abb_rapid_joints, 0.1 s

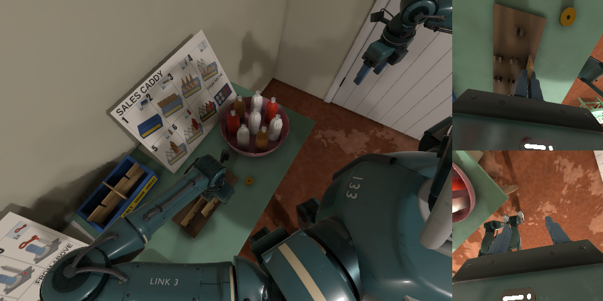R joints 119 76 -106 120 -79 96 -136, 366 -333 231, 1 0 -100, 0 -100 0, 70. L joints 102 62 -124 132 78 -69 5, 320 238 64, 0 0 -100, -91 -40 0, 4. Torso joints 405. Base. Camera 121 276 762, 41 -18 -89, -49 -87 -5
T_ROB_R: MoveAbsJ [118.6,75.8,-106.2,119.7,-78.5,96.2,-136.5], vmax, fine, tool0;
T_ROB_R: g_MoveTo 70.0;
T_ROB_L: MoveAbsJ [102.1,61.9,-123.7,132.3,78.2,-69.4,4.7], vmax, fine, tool0;
T_ROB_L: g_MoveTo 4.1;
Set_torso [404.8];
Set_base [0.0,0.0,0.0];

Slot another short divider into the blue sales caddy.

T_ROB_R: MoveAbsJ [118.6,75.8,-106.2,119.8,-78.5,96.2,-136.5], vmax, fine, tool0;
T_ROB_L: MoveAbsJ [103.5,62.5,-122.8,133.0,80.0,-70.8,4.3], vmax, fine, tool0;
T_ROB_L: g_MoveTo 0.1;
